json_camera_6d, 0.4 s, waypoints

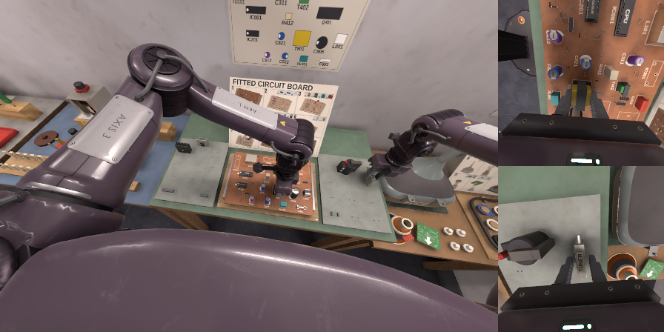R 498 41 670, 0 52 85, 99 12 -8, 31. L 114 84 620, 1 52 86, 15 -85 51, 33. Base. Camera 633, 0 -52 -85
{"right": {"position": [0.498, 0.041, 0.670], "rotation": [0.146, -0.845, 0.515, 0.989, 0.122, -0.080], "gripper": 0.031}, "left": {"position": [0.114, 0.084, 0.620], "rotation": [-0.989, -0.122, 0.086, 0.149, -0.847, 0.511], "gripper": 0.033}, "base": [0.000, 0.000, 0.000]}

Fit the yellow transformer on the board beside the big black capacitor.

{"right": {"position": [0.498, 0.044, 0.674], "rotation": [0.144, -0.846, 0.513, 0.990, 0.120, -0.079], "gripper": 0.008}, "left": {"position": [0.114, 0.085, 0.623], "rotation": [-0.987, -0.136, 0.086, 0.161, -0.846, 0.508], "gripper": 0.043}, "base": [-0.001, 0.000, 0.000]}
